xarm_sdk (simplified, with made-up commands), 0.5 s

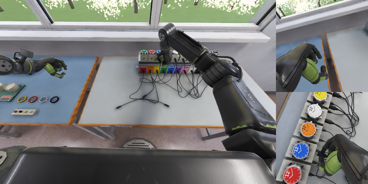R 642 -136 141, 32 43 -85, -14 -86 -49, 1, tips 17 34 107, 19 55 108, 6 45 62, -10 43 55, -22 42 51. L 468 416 192, 15 -40 -90, -98 -18 -8, 13, tips 17 -27 107, 17 -67 108, 6 -44 74, -10 -40 66, -21 -39 59. Base. Head 1 56. Camera 94 4 559, 56 1 -83, 2 -100 0
right.set_servo_cartesian([641.9, -135.7, 140.9, -149.9, -12.4, -16.0])
right.set_gripper_position(9)
right.move_thumb(17.4, 33.6, 106.9)
right.move_index(18.7, 54.6, 108.3)
right.move_middle(6.3, 44.6, 62.5)
right.move_ring(-10.1, 43.4, 55.5)
right.move_little(-21.9, 41.6, 51.0)
left.set_servo_cartesian([468.2, 416.0, 192.4, -175.1, -24.9, -81.6])
left.set_gripper_position(113)
left.move_thumb(17.3, -27.3, 106.5)
left.move_index(17.3, -66.6, 107.6)
left.move_middle(6.2, -43.5, 74.0)
left.move_ring(-9.8, -40.3, 65.7)
left.move_little(-21.0, -39.1, 59.4)
base.move(0.0, 0.0, 0.0)
head.move(1.2, 55.6)

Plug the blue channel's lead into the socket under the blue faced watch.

right.set_servo_cartesian([653.6, -135.3, 141.1, -150.4, -11.6, -17.9])
right.set_gripper_position(0)
right.move_thumb(22.4, 60.6, 87.9)
right.move_index(24.7, 29.6, 88.3)
right.move_ring(-10.2, 43.7, 55.2)
right.move_little(-21.5, 41.6, 51.0)
left.set_servo_cartesian([467.9, 416.0, 192.5, -175.1, -24.8, -81.6])
left.set_gripper_position(114)
left.move_thumb(16.6, -27.5, 106.5)
left.move_index(16.9, -66.7, 107.6)
left.move_middle(6.2, -43.6, 74.3)
left.move_ring(-9.8, -40.3, 65.8)
left.move_little(-20.9, -38.7, 59.3)
base.move(-0.1, 0.0, 0.0)
